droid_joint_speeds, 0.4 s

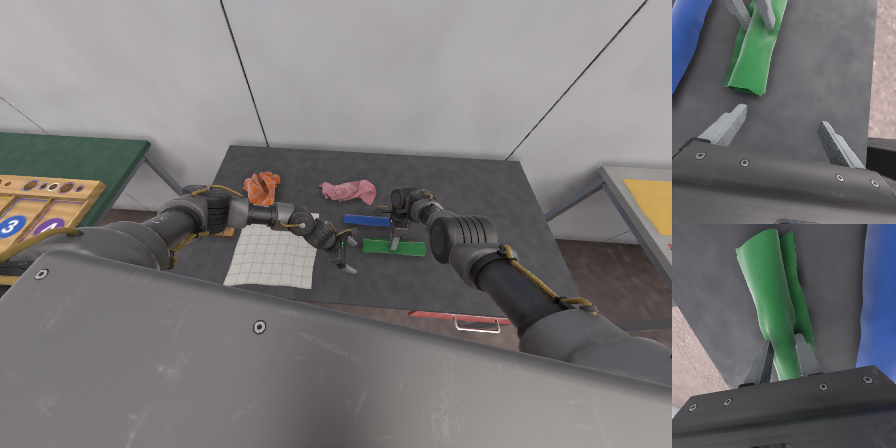R joints 48 -9 -9 10 -21 -80 -64, 525 -126 827, -37 -4 -93, 92 11 -37, 31. L joints 48 22 -98 83 -28 -14 49, 432 17 843, 8 -57 -82, -99 -15 0, 100. Torso joints 944. Base. Head 12 60. Camera 116 15 1623, 49 10 -87, 21 -98 0

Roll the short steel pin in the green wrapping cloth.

[0.00, 0.00, 0.00, 0.00, -0.01, 0.00, 0.01, 0.77, 0.00, 0.00, 0.00, 0.00, 0.00, 0.01, 0.00, 0.10, 0.000, 0.000, 0.000, 0.000, 0.00, 0.00]
